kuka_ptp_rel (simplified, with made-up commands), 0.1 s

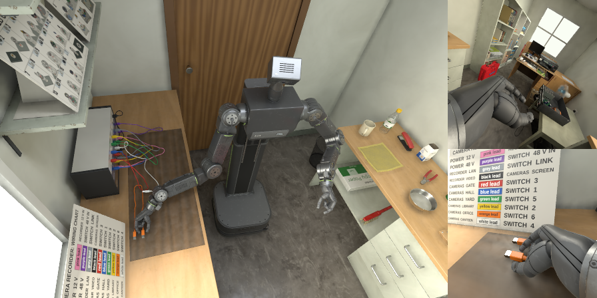R joints 19 13 72 70 19 -39 16, 409 -673 17, 70 0 -71, 2 -100 2, 14, tips 12 21 104, 13 58 105, 5 36 62, -8 34 56, -18 33 50. L joints -1 47 -21 128 3 -43 125, 501 181 202, 56 -74 -37, -76 -64 11, 13, tips 13 -21 104, 13 -57 105, 5 -36 63, -8 -34 55, -18 -33 50. Torso joints 808. Base. Camera 973 -462 1282, -63 17 -76, 17 98 8

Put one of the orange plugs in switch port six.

R: GRIP(6.9)
R: SET_thumb({thumb_x 0.0, thumb_y 1.5, thumb_z 0.0})
R: SET_index({index_x 0.0, index_y -1.1, index_z 0.0})
L: GRIP(13.3)
